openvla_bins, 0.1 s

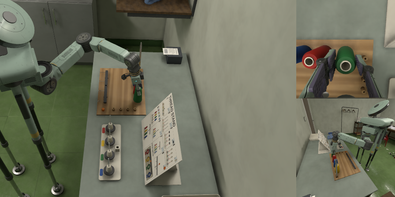R -58 -54 1737, 12 65 75, 5 75 -66, 44. Base. Camera 2187, 8 -66 -74

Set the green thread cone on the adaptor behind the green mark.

125 127 112 128 128 128 76 128 128 128
